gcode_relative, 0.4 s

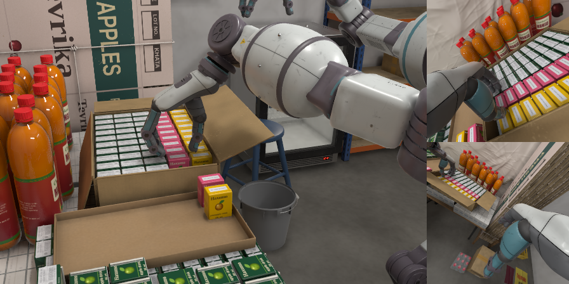R 452 -559 427, 0 0 -100, 100 0 0, 119, tips 21 -14 152, 30 130 154, 6 130 155. L 840 -82 225, 2 0 -100, -100 1 -2, 51, tips 21 -22 153, 34 -93 154, 9 -94 154. Base. Camera 992 775 622, -24 -88 -41, -96 26 0

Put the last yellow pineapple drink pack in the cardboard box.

T2 G91 G1 X-11.9 Y34.1 Z21.2 A0.1 B0.0 C0.7 S50.9
